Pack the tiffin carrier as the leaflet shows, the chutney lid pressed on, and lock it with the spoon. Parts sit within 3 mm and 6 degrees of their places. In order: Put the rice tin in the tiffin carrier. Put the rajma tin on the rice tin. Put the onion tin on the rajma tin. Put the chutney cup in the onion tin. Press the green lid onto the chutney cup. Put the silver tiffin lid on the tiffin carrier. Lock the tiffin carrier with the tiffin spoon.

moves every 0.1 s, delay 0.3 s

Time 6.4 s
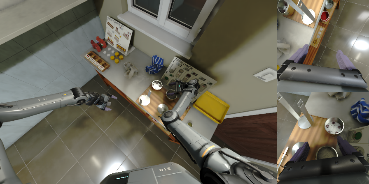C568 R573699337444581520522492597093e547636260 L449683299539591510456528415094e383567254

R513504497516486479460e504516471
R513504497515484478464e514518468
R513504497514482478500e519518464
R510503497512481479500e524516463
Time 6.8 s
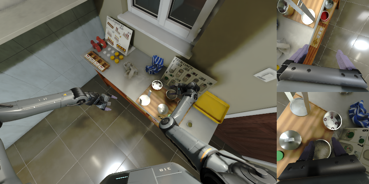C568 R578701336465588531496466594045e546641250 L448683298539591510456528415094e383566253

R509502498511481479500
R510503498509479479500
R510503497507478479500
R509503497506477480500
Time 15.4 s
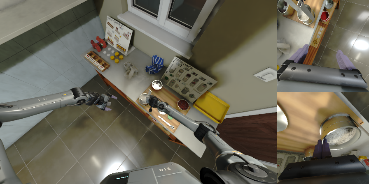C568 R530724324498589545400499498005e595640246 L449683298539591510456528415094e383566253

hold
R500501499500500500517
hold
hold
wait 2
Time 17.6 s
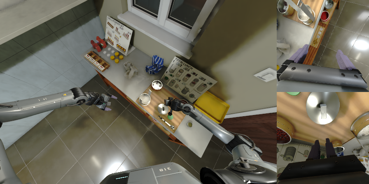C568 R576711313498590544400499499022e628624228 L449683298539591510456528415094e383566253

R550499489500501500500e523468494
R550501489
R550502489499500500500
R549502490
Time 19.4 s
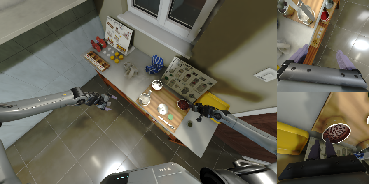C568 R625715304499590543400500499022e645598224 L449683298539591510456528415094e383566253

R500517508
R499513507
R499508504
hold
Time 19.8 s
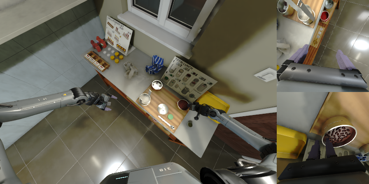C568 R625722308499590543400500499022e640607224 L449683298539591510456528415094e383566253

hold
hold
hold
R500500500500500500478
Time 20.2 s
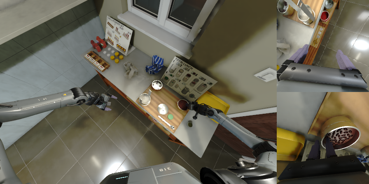C568 R624724309499590543400500499022e639610225 L449683298539591510456528415094e383566253

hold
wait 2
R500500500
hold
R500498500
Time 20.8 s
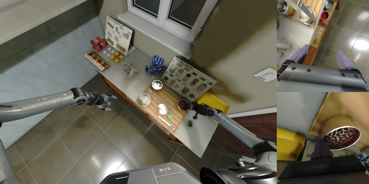C568 R625724309499590543400500499005e639610225 L449683298539591510456528415094e383566253

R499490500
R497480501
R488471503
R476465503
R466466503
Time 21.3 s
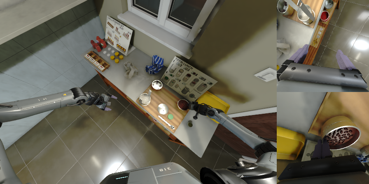C568 R624720309500590543400500499006e641606225 L449683298539591510456528415094e383566253

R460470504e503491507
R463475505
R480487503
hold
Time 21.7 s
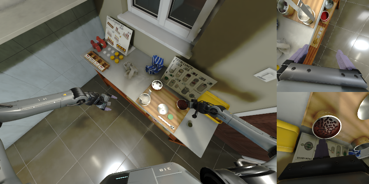C568 R608704310499590543400500499000e644599226 L449683298539591510456528415094e383566253

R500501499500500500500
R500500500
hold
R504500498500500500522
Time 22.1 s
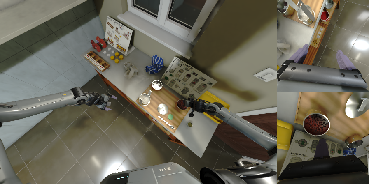C568 R605703311500590543400500499000e644600227 L449683298539591510456528415094e383566253

R510501494
R519504489
R528508484
R532513484
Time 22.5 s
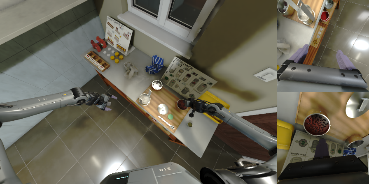C568 R607703310500590543400500499000e645598227 L449683298539591510456528415094e383566253

R531518488
R522519493
R511517499
R504511503
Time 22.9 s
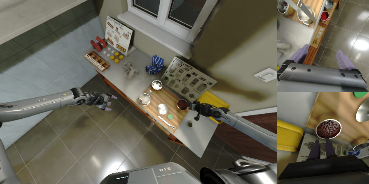C568 R620708304500590543400500499022e647593225 L449683298539591510456528415094e383566253

R501505502
hold
hold
hold
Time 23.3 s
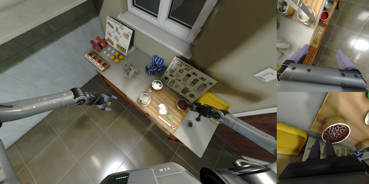C568 R623713304499590543400500499022e645597224 L449683299539591510456528415094e383566253

hold
R501506504
R501514507
R499519509
R499519509
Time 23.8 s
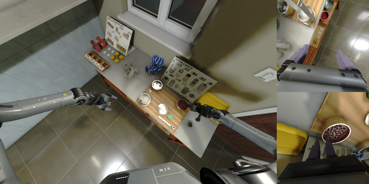C568 R623714304500590543400500499022e645598224 L449683298539591510456528415094e383566253

R499517509
R500514507
R500508504
hold
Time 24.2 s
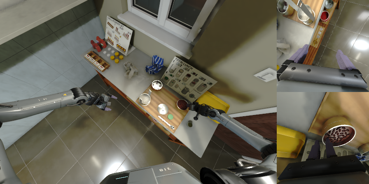C568 R623722308499590543400500499022e640608224 L449683298539591510456528415094e383566253

hold
hold
hold
R500500500500500500478
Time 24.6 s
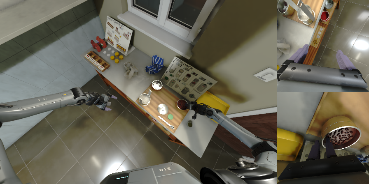C568 R623725309500590543400500499022e639610225 L449683298539591510456528415094e383566253

hold
hold
hold
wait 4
R500495500500500500500
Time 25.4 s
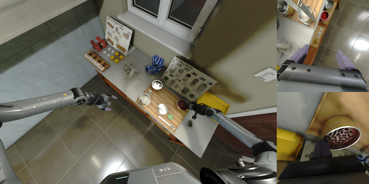C568 R623725309500590543400500499005e639610225 L449683298539591510456528415094e383566253

R499486500
R493475502
R483466503
R471464504
R463466505
R459469505
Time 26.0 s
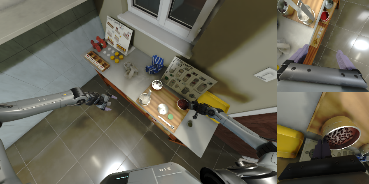C568 R619715309500590543400501499005e642604225 L449683298539591510456528415094e383566253

R458471505e499500507
R457472505e496506508
R456474506e492514508
R455475506e488520509
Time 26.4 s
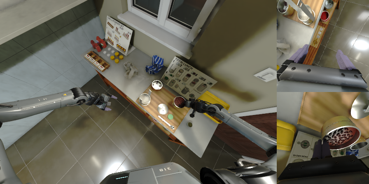C568 R602701311501590543400501499005e643601227 L449683298539591510456528415094e383566253

R454476506e484524512
R454477506e480527515
R454478506
R453479506
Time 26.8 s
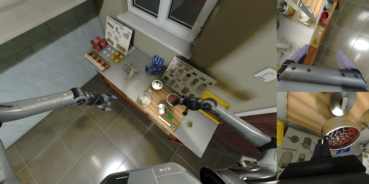C568 R585691313501590543400501499005e638610231 L449683298539591510456528415094e383566253

R452481505
R456484505e463524529
R464488505e472511531
R470490504e481499534
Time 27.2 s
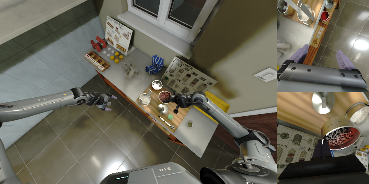C568 R562681315500590543400501499005e624624241 L449683298539591510456528415094e383566253

R470491503500500501500e490481544
R466493504e491468554
R465496504e485466554
R472501503e485476538
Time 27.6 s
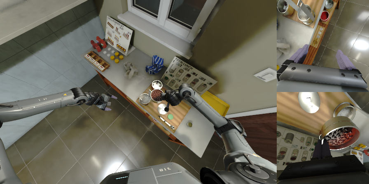C568 R547677317500590544400500499005e614623257 L449683298539591510456528415094e383566253

R484506502e492487518
R494506500e498495505
Re501498500
R499499500
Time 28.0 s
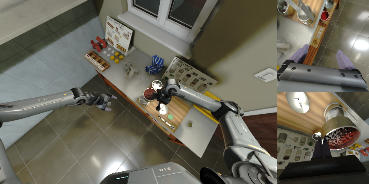C568 R536678318500590543400501500005e608613274 L449683298539591510456528415094e383566253

hold
hold
hold
hold
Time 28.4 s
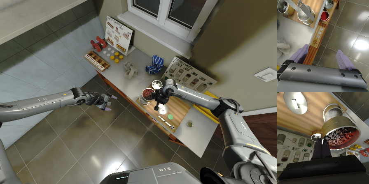C568 R535679318500590543400500499005e608612274 L449683298539591510456528415094e383566253

R499508501500500502500
R498518502
R495525504499499501500
R491527508
R490528511e494505500
R491530510e493504502
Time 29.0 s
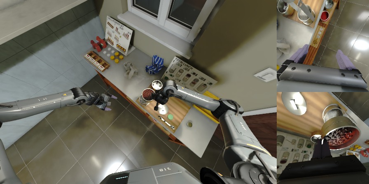C568 R535684319499590543400500499005e608615272 L449683298539591510456528415094e383566253

R493532507e493505500
R496534504e494505498
R498530501e495504498
R499523500e497504499
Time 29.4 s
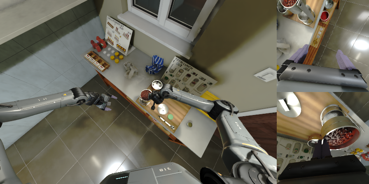C568 R531698323499591542400500499005e604617273 L449683298539591510456528415094e383566253

R500515500
R500509500
R500504500
hold
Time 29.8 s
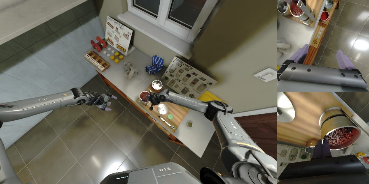C568 R530711323499591542400500499005e602620272 L449683298539591510456528415094e383567253

hold
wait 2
R500501500500500500517
hold
hold
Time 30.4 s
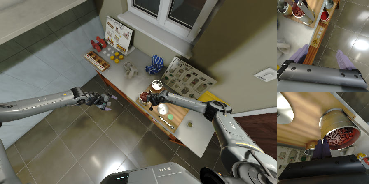C568 R530712323499591542400499498005e602619272 L449683298539591510456528415094e383566253

hold
hold
hold
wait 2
R500495500
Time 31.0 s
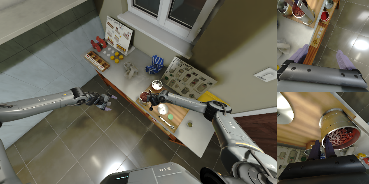C568 R530712324499591542400499499022e602620272 L449683298539591510456528415094e383566253

R500487500
R500476500
R501466500e507493502
R502458501e506491504
R503452502501500500500e504492504
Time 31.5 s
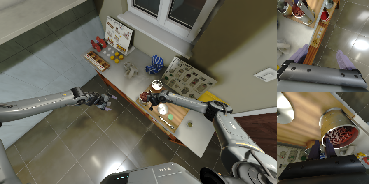C568 R530708323498591542400499498022e603619272 L449683298539591510456528415094e383566253

R505450502e502492505
R507450502e500488510
R510449503e502474519
R514451504501501499500e508459524
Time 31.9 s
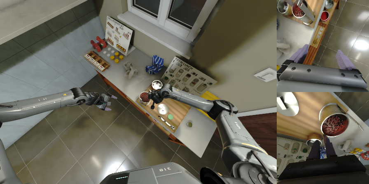C568 R531686323498590543400499498022e606615273 L449683298539591510456528415094e383566253

R521457506e515451519
R527466507e521455508
R531482511e526473494
R533500515500500500500e526489484
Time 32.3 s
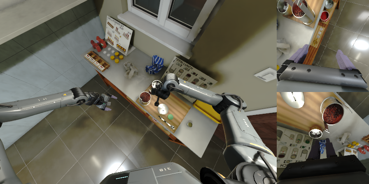C568 R537665325498589545400499499022e610599281 L449683299539591510456528415094e383566253

R532517518
R529530520501500500500
R524538522
R519542522501501500500
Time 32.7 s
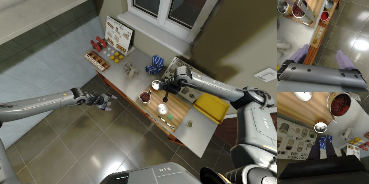C568 R550663330499589545400499499022e621592275 L449683299539591510456528415094e383567254

R515543522
R512545522501500500500e492512501
R510546522
R507545523502500500500
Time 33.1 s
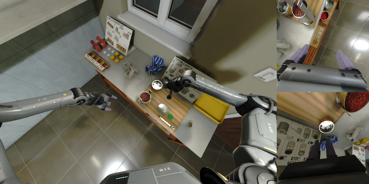C568 R560681341500589545400500500022e623597272 L449683298539591510456528415094e383566253

R504544522
R502542521
R501535518
R500525513
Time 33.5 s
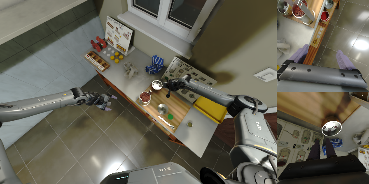C568 R564701351500589547400500501022e616605273 L449683299539591510456528415094e383566254

R499515508e487505506
hold
R499501501
hold
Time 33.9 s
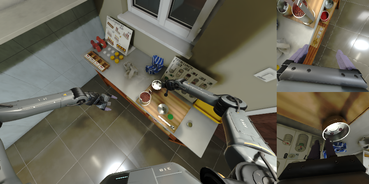C568 R564713357500588547400500500022e607610276 L449683298539591510456528415094e383566253

hold
hold
R500507503
R500514507
R499518509
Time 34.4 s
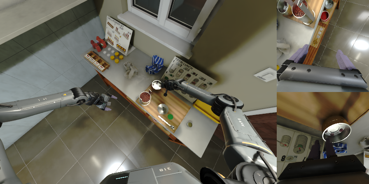C568 R564713358500588547400500500022e607610277 L449683298539591510456528415094e383566253

R499519509
R499517508
R499514507
R500508504
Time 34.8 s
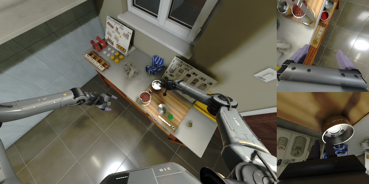C568 R564719361500588547400500500022e600614278 L449683298539591510456528415094e383566253

hold
hold
hold
hold
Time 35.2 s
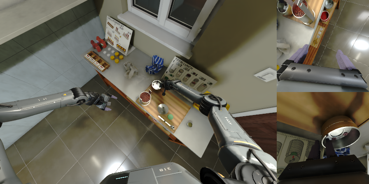C568 R564724363499588547400500500022e595616279 L449683298539591510456528415094e383566253

R500500501500500500478
hold
hold
hold
hold
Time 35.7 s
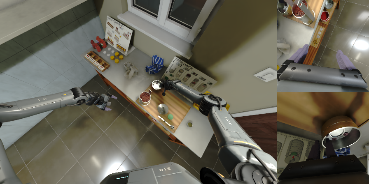C568 R564724363500588547400500500022e595616279 L449683298539591510456528415094e383566253

hold
hold
hold
R500498500
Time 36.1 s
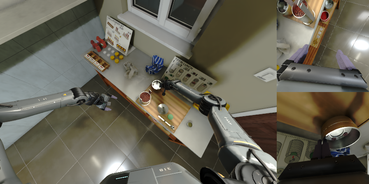C568 R564724363500588547400500500004e595616279 L449683298539591510456528415094e383566253

R500490500
R500479500
R499466500e523482501
R497457498e526478501
R494451496e525478500
R491450493e522479499
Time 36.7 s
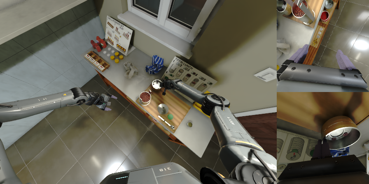C568 R564718363500588547400500500004e601611279 L449683298539591510456528415094e383566253

R487451489e518481499
R482453486
R477457481
R472462477
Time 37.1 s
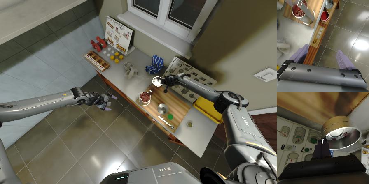C568 R561697360500588547400500500004e611602279 L449683298539591510456528415094e383566253

R468470473
R464477471e489499509
R461485468
R460492467
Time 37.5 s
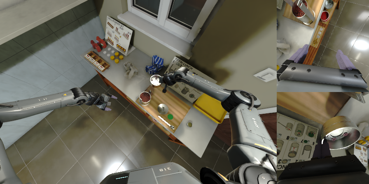C568 R551679351500588547400500500004e613600279 L449683298539591510456528415094e383567253

R461501467
R465507471
R475511479
R485512487
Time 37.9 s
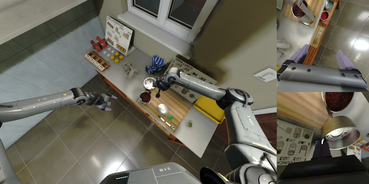C568 R533674335500588547400500500004e604603282 L449683299539591510456528415094e383566254

R494507494
hold
R500500500
hold
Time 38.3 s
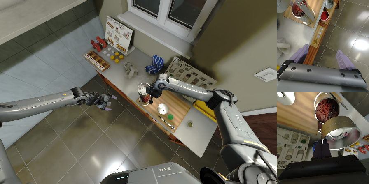C568 R525678329500588547400500500004e598607284 L449683298539591510456528415094e383566253

hold
hold
hold
R500508500500498500500
R501517499e505501497
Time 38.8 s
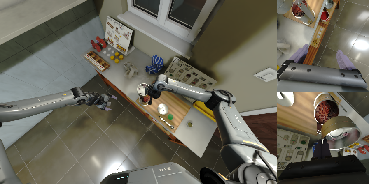C568 R525678329500588547400500500004e598607283 L449683298539591510456528415094e383566253

R505523495500498500500
R509524492
R511526488
R510526488
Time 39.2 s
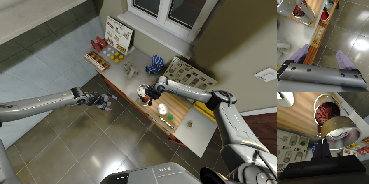C568 R525685328499588547400500497004e600608282 L449683298539591510456528415094e383566253

R506522493
R503518498
R501513499e499500500
R500508499
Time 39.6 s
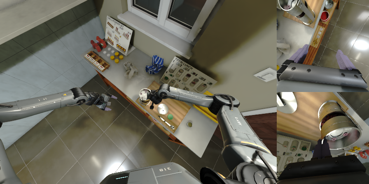C568 R530696324499588547400501497004e604611278 L449683298539591510456528415094e383566253

R500503501
R500501500
hold
hold
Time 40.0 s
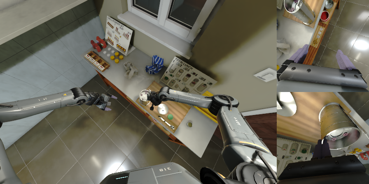C568 R530700324499588547400500497004e604611278 L449683298539591510456528415094e383566253

hold
R500501500500500500540
R500501500500500500540
R500501500500500500540
R500501500500500500540
R500501500500500500540
R500500500500500500540
R500500500500500500537
hold
